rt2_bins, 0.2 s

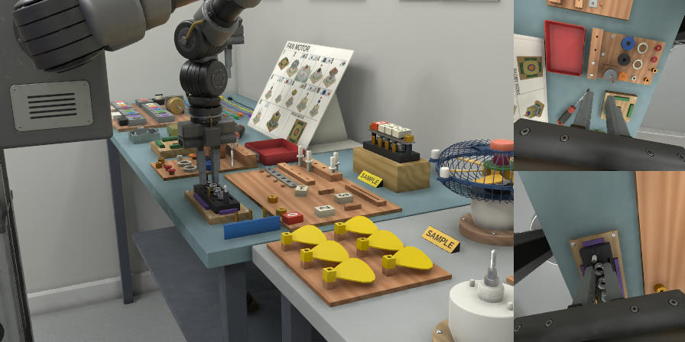R 331 29 903, -1 0 -100, 100 7 -1, 16. L 450 350 1074, 0 0 -100, -100 0 0, 21. Base. Camera 69 -1175 1274, 28 92 -28, 95 -30 -3

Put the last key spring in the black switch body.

0 128 128 128 128 128 128 184 128 128 128 128 128 128 207 128 128 128
